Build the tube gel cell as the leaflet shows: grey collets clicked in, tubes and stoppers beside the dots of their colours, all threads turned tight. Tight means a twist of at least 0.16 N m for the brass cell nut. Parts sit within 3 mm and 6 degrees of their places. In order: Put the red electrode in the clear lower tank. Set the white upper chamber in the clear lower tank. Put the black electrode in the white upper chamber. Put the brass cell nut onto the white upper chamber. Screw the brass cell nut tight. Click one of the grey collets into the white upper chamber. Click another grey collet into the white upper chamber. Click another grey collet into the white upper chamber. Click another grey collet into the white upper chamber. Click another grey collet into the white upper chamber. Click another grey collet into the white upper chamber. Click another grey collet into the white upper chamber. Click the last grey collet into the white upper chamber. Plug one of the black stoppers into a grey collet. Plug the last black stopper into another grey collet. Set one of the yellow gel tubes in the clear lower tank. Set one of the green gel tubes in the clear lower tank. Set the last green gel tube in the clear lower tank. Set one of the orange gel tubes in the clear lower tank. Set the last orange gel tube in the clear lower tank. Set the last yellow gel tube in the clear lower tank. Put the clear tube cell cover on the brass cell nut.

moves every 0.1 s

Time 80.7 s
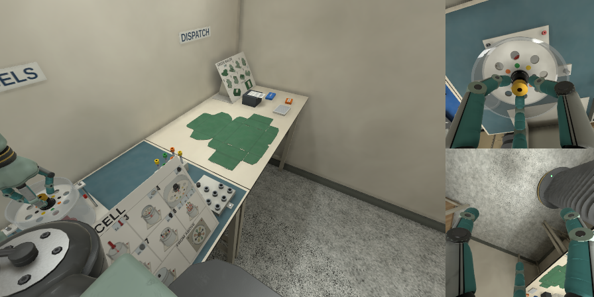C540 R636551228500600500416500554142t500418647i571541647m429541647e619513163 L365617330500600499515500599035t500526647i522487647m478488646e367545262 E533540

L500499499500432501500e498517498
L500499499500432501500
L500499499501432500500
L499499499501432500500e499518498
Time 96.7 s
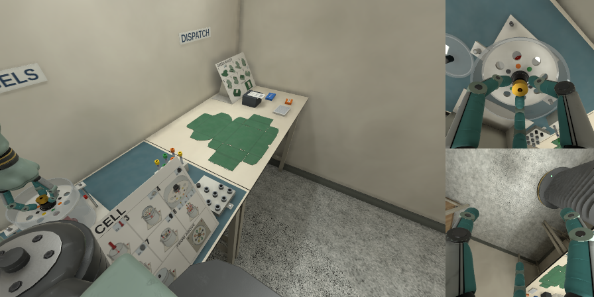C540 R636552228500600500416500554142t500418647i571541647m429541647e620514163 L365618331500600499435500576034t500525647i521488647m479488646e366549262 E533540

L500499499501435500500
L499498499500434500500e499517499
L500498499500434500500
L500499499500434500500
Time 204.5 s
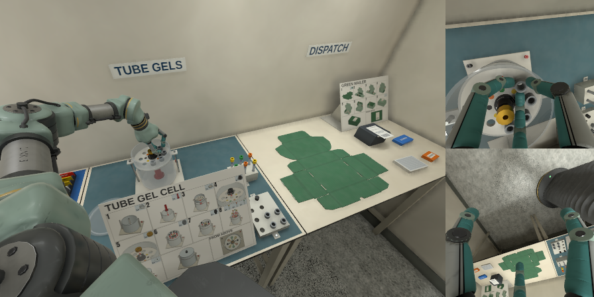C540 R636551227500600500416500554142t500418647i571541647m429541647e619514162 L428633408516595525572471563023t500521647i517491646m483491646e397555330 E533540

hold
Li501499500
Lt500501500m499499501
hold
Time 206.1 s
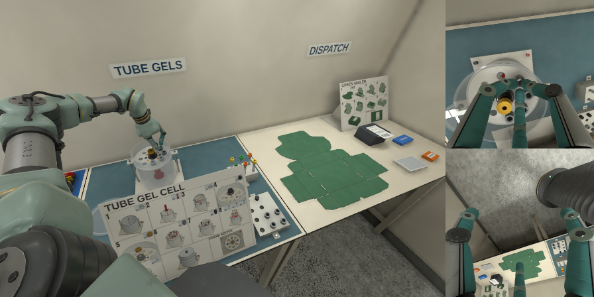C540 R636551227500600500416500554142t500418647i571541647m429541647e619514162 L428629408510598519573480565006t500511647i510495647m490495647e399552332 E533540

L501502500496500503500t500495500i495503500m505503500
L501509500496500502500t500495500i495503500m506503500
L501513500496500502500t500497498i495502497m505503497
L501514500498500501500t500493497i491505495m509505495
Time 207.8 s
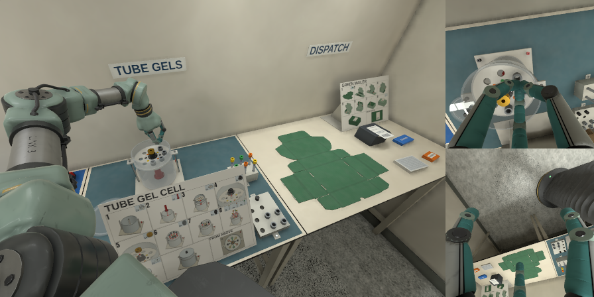C540 R636551227500600500416500554142t500418647i571541647m429541647e619514161 L430623409507599514574485566000t500507646i506498646m496497646e403549335 E533540

L548487505499495500500t500515500i512491500m486492501
L561498508498493500500
L568505509498493500500
L569508508498493500500t500502501i504498501
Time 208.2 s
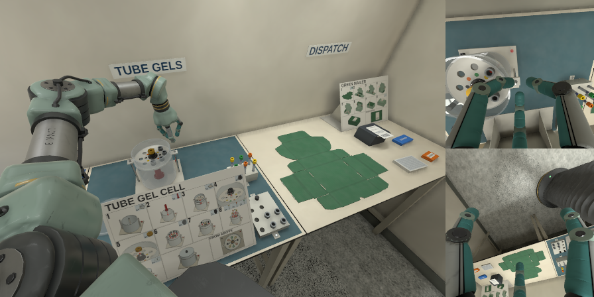C540 R636552227500600500416500554142t500418647i571541647m429541647e619514162 L448620412506599513569487571025t500522646i517490646m483490646e414547342 E533540

L569509504498493500500
L568509500498492500500
L568510496498492500500
L568510492498491499500
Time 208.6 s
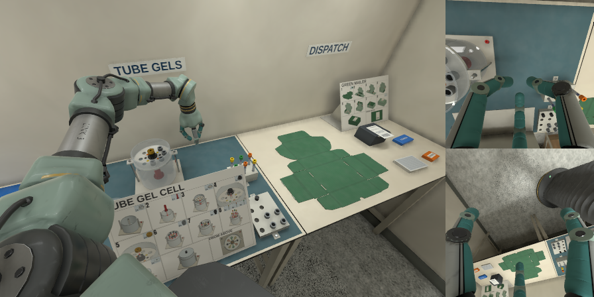C540 R636551227500600500416500554142t500418647i571541647m429541647e619514161 L471624413505599510562489578027t500522647i519489647m482489647e431548349 E533540

L567512487498491500500
L566512482498491500500
L564512476498492500500
L561512470498492500500
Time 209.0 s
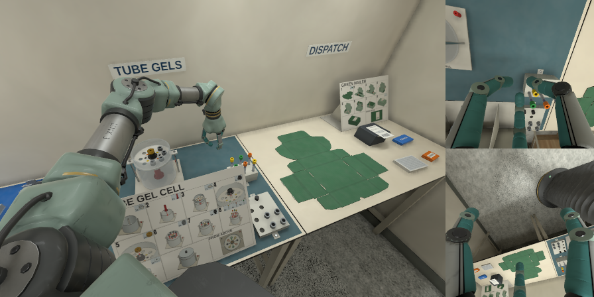C540 R636552227500600500416500554142t500418647i571541647m429541647e618514162 L494629408504600508553491584027t500522647i519489647m482489647e447550352 E533540

L558511464498491500500
L554511459498491500500
L551511454498491500500
L546512450498491500500
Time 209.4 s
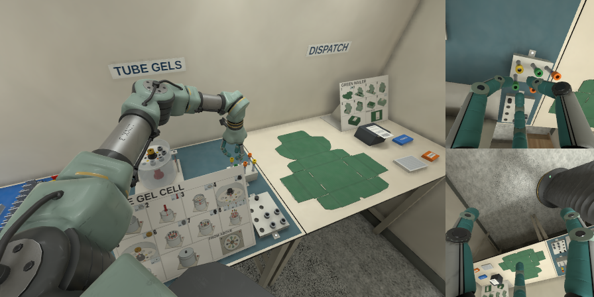C540 R636552227500600500416500554142t500418647i571541647m429541647e618514162 L514633395502600506545494589027t500522647i519489647m482489647e457552353 E533540

L543511446498491500500
L538511443498492500500
L534510440498492500500
L530511439497492500500
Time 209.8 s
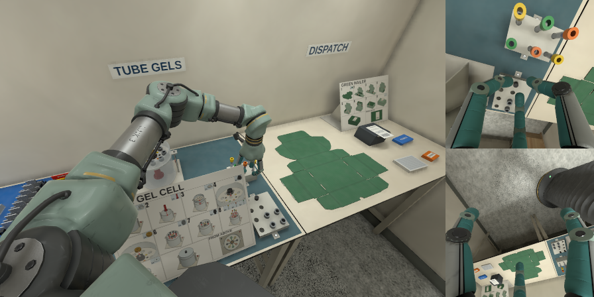C540 R636552227500600500416500554142t500418647i571541647m429541647e618514162 L528637376501600504536496593027t500522647i519489647m482489647e465553352 E533540

L528512438497492500500
L526517439498493500500
L524524441498493500500
L520532450499494501500
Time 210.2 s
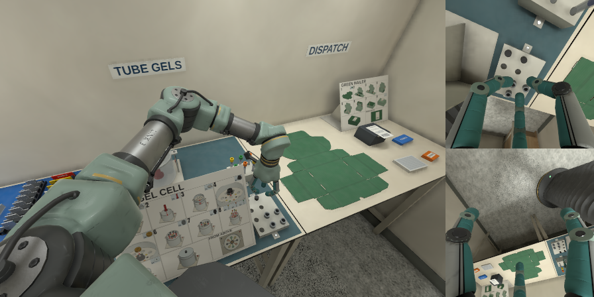C540 R636552227500600500416500554142t500418647i571541647m429541647e618514162 L538643355501600502527498596027t500522647i519489647m482489647e473556352 E533540

L514538462
L508536477499498500500
L503528488
L500517496
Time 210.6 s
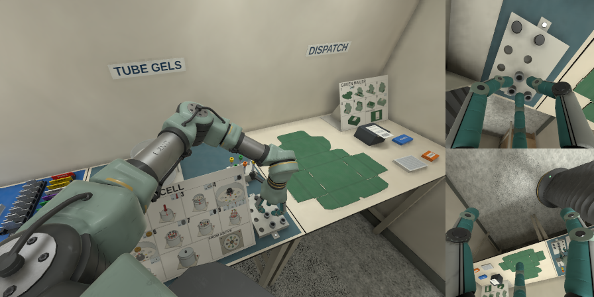C540 R635552227500600500416500554142t500418647i571541647m429541647e618514162 L542655345500600501524500597027t500522647i519489647m482489647e479565350 E533540

hold
hold
hold
hold
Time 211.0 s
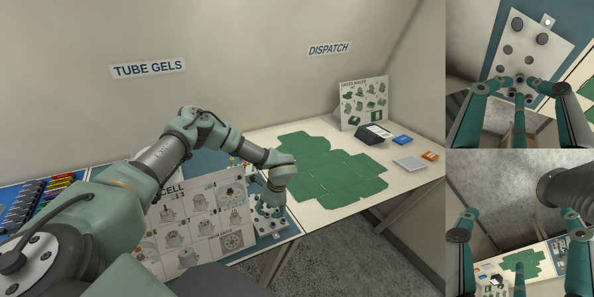C540 R635552227500600500416500554142t500418647i571541647m429541647e618514162 L543657345500600500524500597027t500522647i519489647m482489647e479567349 E533540

hold
L498499500
L497499501
hold
hold
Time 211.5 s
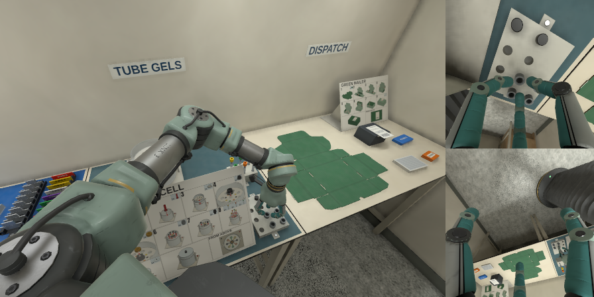C540 R635552227500600500416500554142t500418647i571541647m429541647e618514162 L542657345500600500524500597027t500522647i519489647m482489647e479567349 E533540

hold
L498505499
L498512499500499500500
L498516499
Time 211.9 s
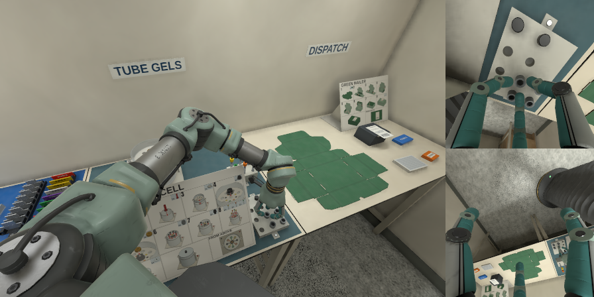C540 R635552227500600500416500554142t500418647i571541647m429541647e618514162 L542659345500600500523500597027t500522647i519489647m482489647e479568349 E533540

L499515500
L499510500
hold
hold
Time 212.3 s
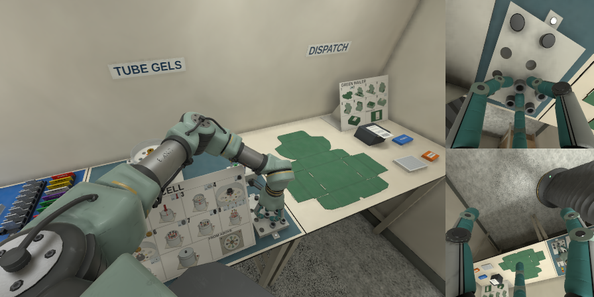C540 R635552227500600500416500554142t500418647i571541647m429541647e618514162 L542664345500600500523500597027t500522647i519489647m482489647e480571348 E533540

Lt500495500i496502500m504502500
Lt500494500m504503500
Lt500494500i495503500m504503500
Lt500494500i495503500m505503500
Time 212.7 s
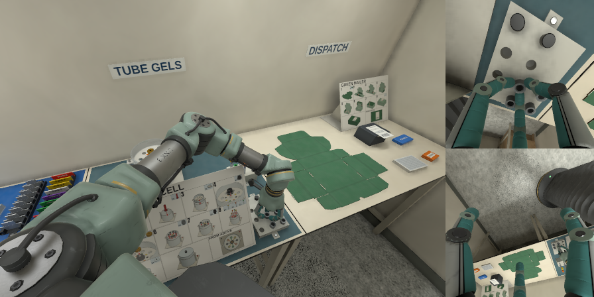C540 R635552227500600500416500554142t500418647i571541647m429541647e618514162 L542664345500600500523500597019t500517647i515491647m484491647e480571349 E533540

Lt500498499i497502499m503501499
Lt500495497i493504496m507504496
Lt500492495i489506493m511506493
Lt500491495i489506493m511507493
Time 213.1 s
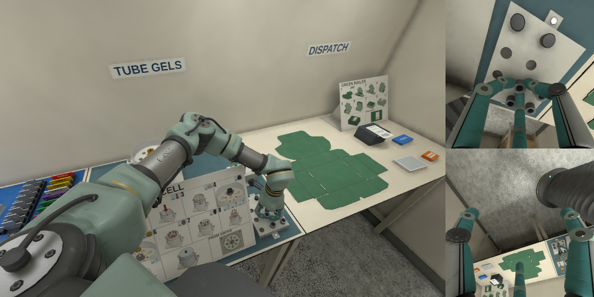C540 R635552227500600500416500554142t500418647i571541647m429541647e618514162 L542664345500600500523500597016t500516646i514492646m486492646e480571349 E533540

L499498500m511506494
L499492500
L499485500i490506495
L498473500t500492497
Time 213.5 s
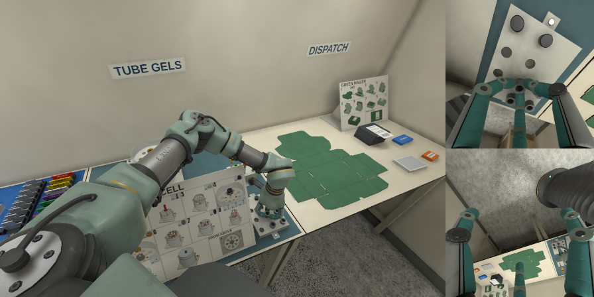C540 R635552227500600500416500554142t500418647i571541647m429541647e618514162 L542661345500600500523500597016t500515646i514492646m486492646e480570349 E533540

L497464501
L496451505
L493443510
L489439519501499501500
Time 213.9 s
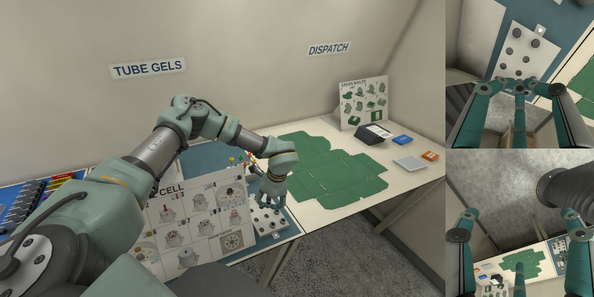C540 R635552227500600500416500554142t500418647i571541647m429541647e618514162 L541645348500600501523499597016t500516646i514492646m486492646e476560351 E533540

L484443528
L478453539502498501500
L474464548502498500500
L470476554503498501500e479482501
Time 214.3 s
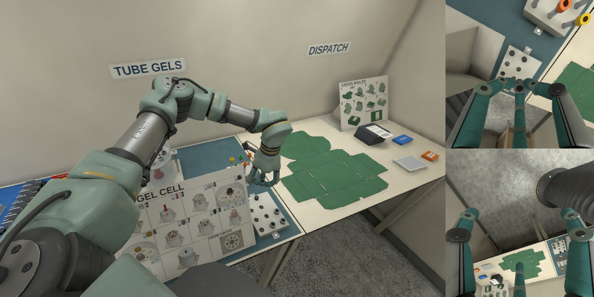C540 R635552227500600500416500554142t500418647i571541647m429541647e618514162 L534629361500600503521497598016t500516646i514492646m486492646e469549352 E533540

L468485557504498501500
L466490557504498501500
L464492556504498500500
L459492554504498501500
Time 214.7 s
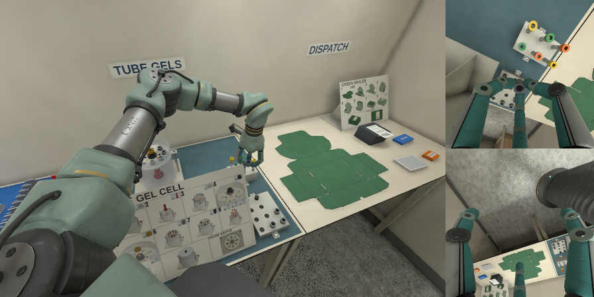C540 R636551227500600500416500554142t500418647i571541647m429541647e618513162 L524626378499600506519494598016t500516646i514492646m486492646e462545352 E533540

L456493552504498501500
L453492549504498501500
L450492545504497500500
L447492541505497500500
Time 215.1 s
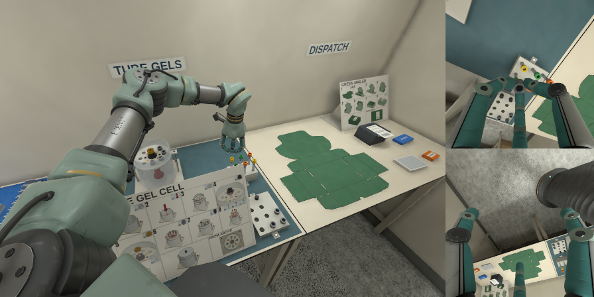C540 R636551227500600500416500554142t500418647i571541647m429541647e618513162 L507623398498599511516490598016t500516646i514492646m486492646e454545352 E533540

L444492537505497500500
L441492532505498501500
L438492528504498501500
L436492522504498501500
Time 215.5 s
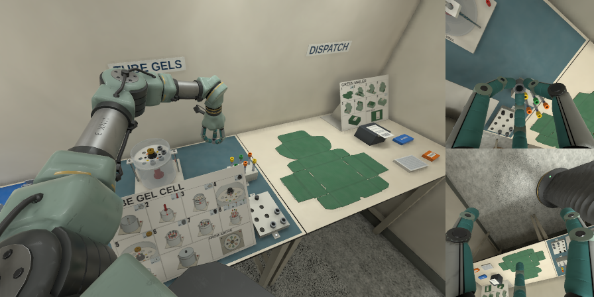C540 R636551227500600500416500554142t500418647i571541647m429541647e618513162 L487621409497599516513484598016t500516646i514492646m486492646e442545351 E533540

L435492517504497501500t500492496i489505495
L434492512505497501500
L433493507505497501500
L432493503504498500500
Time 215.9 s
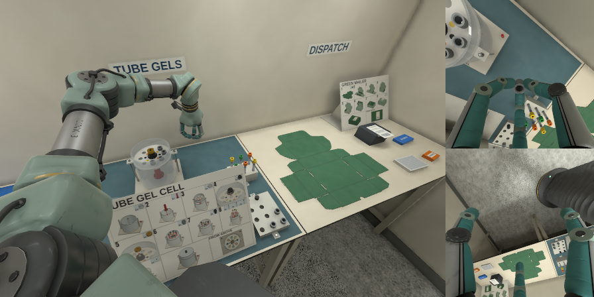C540 R636551227500600500416500554142t500418647i571541647m429541647e618513162 L464619413495598521510479597016t500515646i514491646m486492646e427545347 E533540

L432493499504498500500
L432493495503498500500e455501479
L433493492503498501500e456501476
L434494490503498501500e458503475
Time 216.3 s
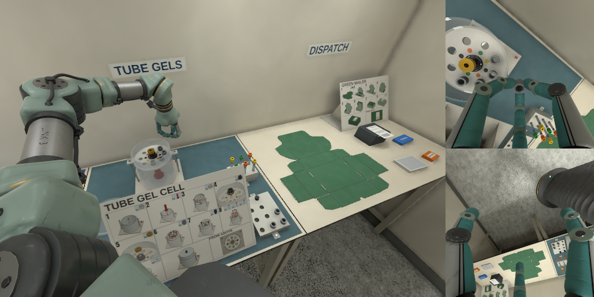C540 R636551227500600500416500554142t500418647i571541647m429541647e619514162 L442617412494597525508476597016t500515646i514491646m486492646e411546340 E533540

L435497489503498501500e459510473
L442501490503498500500e465515476
L451504491e472514478
L466508494502499500500e484510488
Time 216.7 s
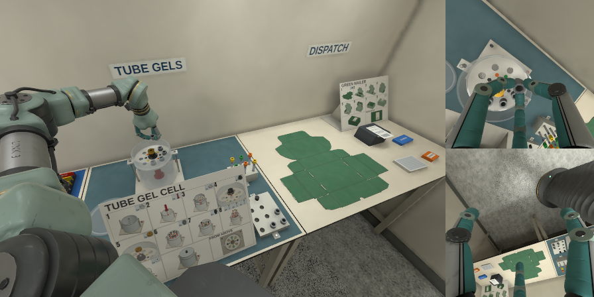C540 R636551227500600500416500554142t500418647i571541647m429541647e619514162 L422618409494596528506473596016t500515646i514491646m486492646e398550331 E533540

L480508496
L492506498
hold
hold
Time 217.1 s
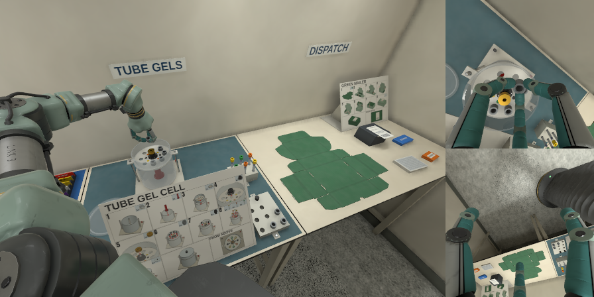C540 R636552227500600500416500554142t500418647i571541647m429541647e619514162 L419621409494596529506472596016t500515646i514491646m486492646e395551328 E533540

Lm512505495
hold
hold
hold
hold
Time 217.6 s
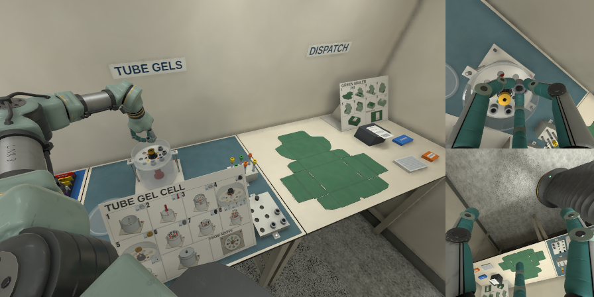C540 R636552227500600500416500554142t500418647i571541647m429541647e619514162 L419621409494596529506472596016t500515646i514491646m486491647e395551328 E533540

L501498498
hold
hold
hold
L499504499
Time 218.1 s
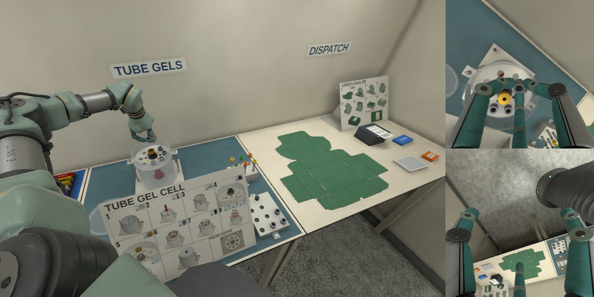C540 R636552227500600500416500554142t500418647i571541647m429541647e619514162 L419620409494596529506472596016t500515646i514491646m486491647e395551328 E533540

L499510499
L500519500
L501523500
L501522500
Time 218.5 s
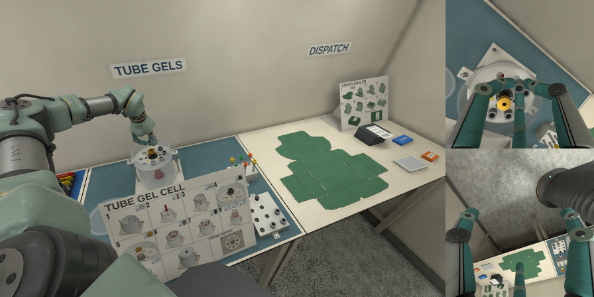C540 R636552227500600500416500554142t500418647i571541647m429541647e619514162 L419626409494596529506472596016t500515646i514491646m486491647e396553329 E533540

L500517499
L500512498
L500508497
L500504497
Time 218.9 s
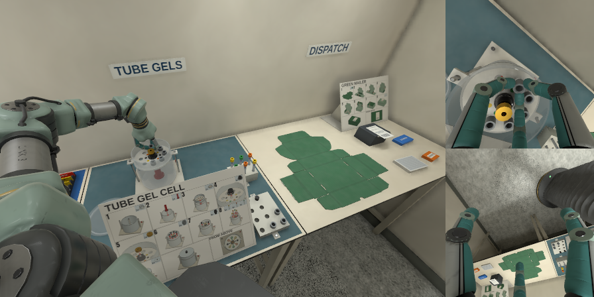C540 R636552227500600500416500554142t500418647i571541647m429541647e619514162 L419632409494596529506472596016t500515646i514491646m486491647e397554330 E533540

L500502496
L500502497
L500502498
hold
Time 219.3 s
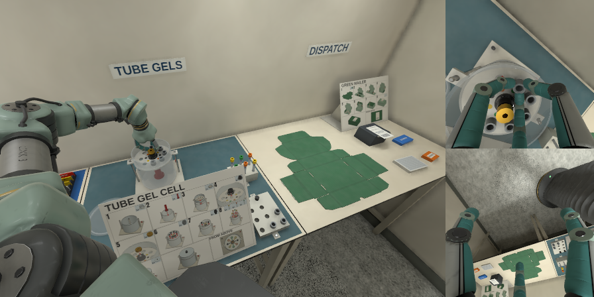C540 R636552227500600500416500554142t500418647i571541647m429541647e619514162 L419633409494596529506472596016t500515646i515491646m486491647e397554330 E533540

hold
hold
Lt500495498i491504496m509505495
Lt500498500i497501499m503502499
Lt500501500i501500500m499500500
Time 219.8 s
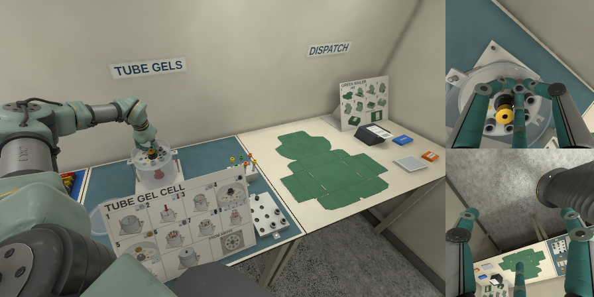C540 R636552227500600500416500554142t500418647i571541647m429541647e619514162 L419633409494596529506472596017t500516647i515491646m486491647e397554330 E533540

Lt500502500i502499500m498499500
Lt500503500i503498500m497498500
Lt500504500i503498500m497498500
hold
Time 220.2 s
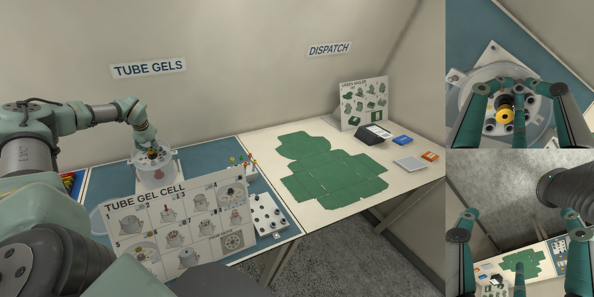C540 R636552227500600500416500554142t500418647i571541647m429541647e619514162 L419633409494596529506472596023t500519647i518490647m483490647e397554330 E533540

Li501499500m497498500
hold
Lt500501499m498498500
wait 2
Lm499499501
L499496499t500502501
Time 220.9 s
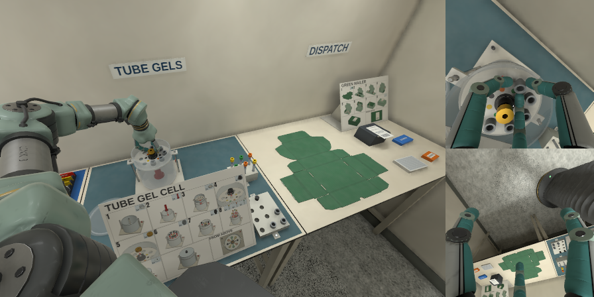C540 R636552227500600500416500554142t500418647i571541647m429541647e619514162 L419633409494596529506472596027t500520645i519489647m481488646e397554330 E533540

L499494499
L500491499
L500489499t500498501i496503500m504503500
L500490499498500500500t500497501m505504500
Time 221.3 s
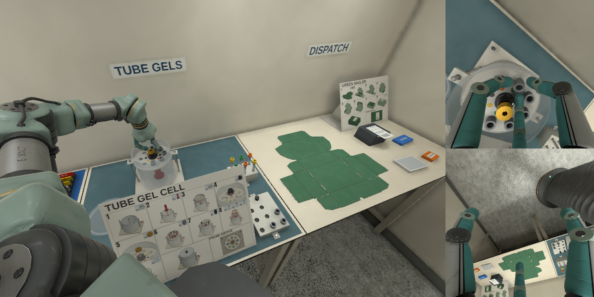C540 R636552227500600500416500554142t500418647i571541647m429541647e619514162 L419631409494596529506472596027t500521646i518489647m481488647e396554330 E533540

L500492499497500500500t500496500i496503500
L500494500495500500500t500501500i495503500m505503500
L500495500495500500500t500501500i495503500m505503500
L500496500495500500500i495503500m505503500
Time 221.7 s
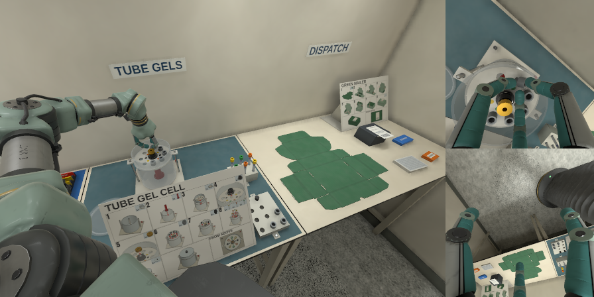C540 R636552227500600500416500554142t500418647i571541647m429541647e619514162 L419629409494597524506476597017t500520647i513493647m487492647e398553331 E533540

L500497500496500500500i495503500m506503499
L500498500496499500500i495503500m506503499
L500500500495500500500i495503500m505503500
L499505500495500499500i495503500m504503500
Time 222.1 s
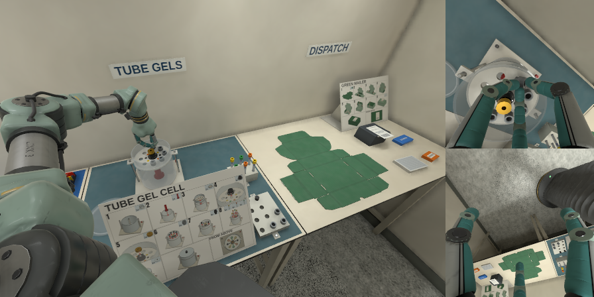C540 R636552227500600500416500554142t500418647i571541647m429541647e619514162 L419629409494598519505481598008t500520647i507496647m493496647e401553333 E533540

L499511500496500499500t500495498i494503496m505503497
L499514500t500489496i488506492m512506492
L499514500499500500500t500494498i492504495m508503495
L498512500
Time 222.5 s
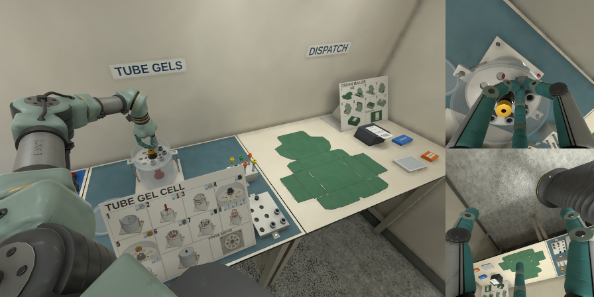C540 R636552227500600500416500554142t500418647i571541647m429541647e619514163 L419631410495599516505484599004t500516645i506496647m494497646e403554337 E533540

Lt500496498i491506495m508504495
Lt500494498m509504495
Li490505495
hold
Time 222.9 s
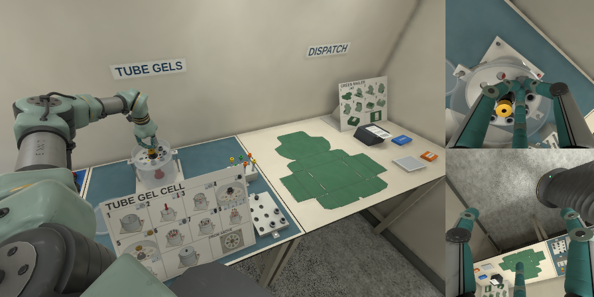C540 R636552228499600500416499554142t500418647i571541647m429541647e619514164 L419631410495599516505484599004t500516646i507496646m494497646e403554337 E533540

Lt500496498i493504496m507503496
L498508501t500499500i497502499m502501499
L498504501t500501500i501500500m499500500
L498500501t500502500i502499500m498499500
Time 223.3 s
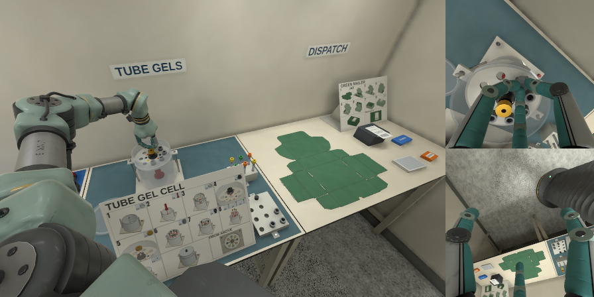C540 R636552228500600500416500554142t500418647i571541647m429541647e619514164 L419631410495599516505485599005t500517646i507496646m493497646e403554337 E533540

L498496501t500503500i503498500m497498500
L498490500t500504500
L498483499
L499477499t500505501m499500500
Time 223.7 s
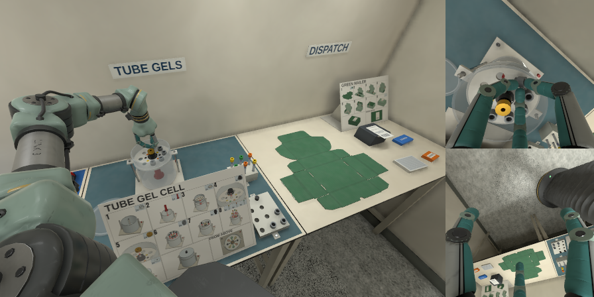C540 R636551227500600500416500554142t500418647i571541647m429541647e619514162 L419629409495599515505485599011t500519645i509494646m491495646e403553335 E533540

L499475499500502500500
L499479500500507501500t500500501i505498500m494497500
L499485502500514501500t500503501i509495500m490494500
L498491503500518502500t500511501i516491501m484490501
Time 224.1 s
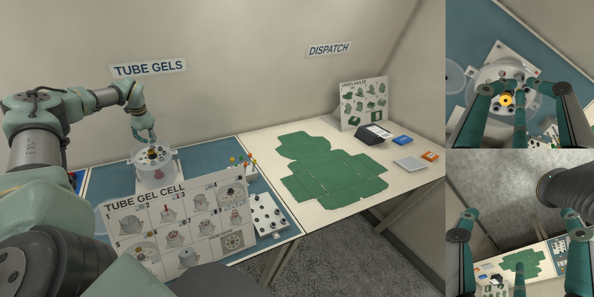C540 R636552227500600500416500554142t500418647i571541647m429541647e619514162 L419622410495599515512485598019t500522646i513492646m486493646e402551334 E533540

L499495504499520502500t500520501i521488501m480487501
L499497504499520502500t500525500i523487500m477486500
L499498504499520502500t500516500i518490500e508497505
L498498503500520502500e505497503
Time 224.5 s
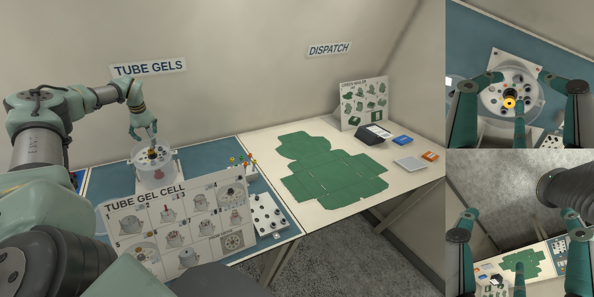C540 R636552227500600500416500554142t500418647i571541647m429541647e619514162 L419622412497599515535487593072t500546647i537479647m463479647e403550335 E533540

L498498503501521502500
L498498503501521502500m498499500
L498499503500520502500
L499498504500520502500
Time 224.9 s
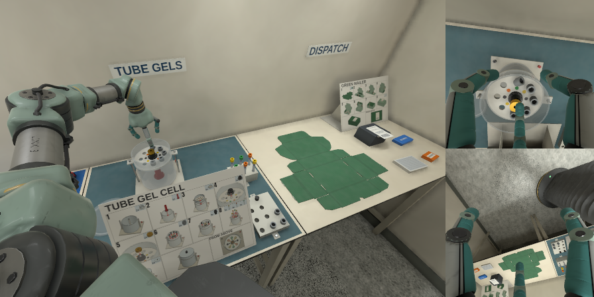C540 R636552227500600500416500554142t500418647i571541647m429541647e619514162 L418622413498599516557488581079t500548647i542476647m459476646e404550336 E533540

L499498504500520502500
L499498504500520502500
L498499503501520502500
L498499503501520502500
